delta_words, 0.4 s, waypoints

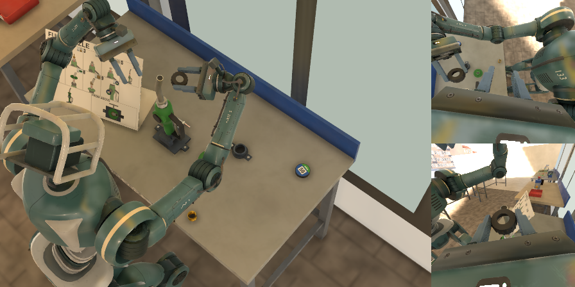R -221 1410 1088, -96 14 25, 22 -18 96, 51. L -341 1279 1005, 36 74 -57, -83 -2 -55, 38. Base. Camera 1826, -7 86 51, 100 8 0

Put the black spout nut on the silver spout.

R left 58 up 7 away 13 tipaway 0 close 10 L right 0
